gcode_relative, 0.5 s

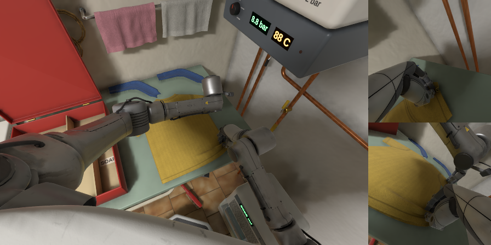R 518 -64 16, 2 2 -100, 79 61 3, 0, tips 18 47 130, 24 63 134, 6 64 134, -11 62 131. L 765 38 16, 2 1 -100, -99 -14 -2, 0, tips 19 -48 130, 24 -62 134, 7 -60 133, -11 -61 131. Base. Head 14 54. Camera 126 18 687, 56 14 -82, 25 -97 0

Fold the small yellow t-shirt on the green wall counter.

T1 G91 G1 X-0.4 Y0.4 Z4.0
T1 M100 (thumb) -0.1 2.9 -0.4
T1 M100 (index) -0.6 -2.3 -0.3
T1 M100 (middle) 0.1 -1.7 -0.4
T1 M100 (ring) 0.0 -1.8 0.0
T2 G91 G1 X-0.7 Y0.8 Z6.8
T2 M100 (thumb) -0.1 -2.7 -1.2
T2 M100 (index) -0.3 3.2 -0.9
T2 M100 (middle) 0.1 2.7 -0.4
T2 M100 (ring) 0.0 2.6 0.1
